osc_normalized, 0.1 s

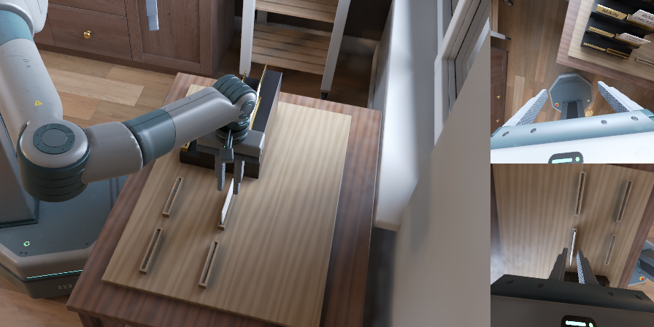R 495 -504 107, 0 0 -100, -91 42 0, 24. L 375 -65 275, 0 0 -100, 0 -100 0, 128. Camera 342 -1225 1047, 16 63 -76, 98 -19 5

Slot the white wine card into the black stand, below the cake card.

[0.000, -0.004, -0.003, 0.000, 0.000, 0.000, 0.63, 0.000, 0.000, 0.000, 0.000, 0.000, 0.000, -1.00]
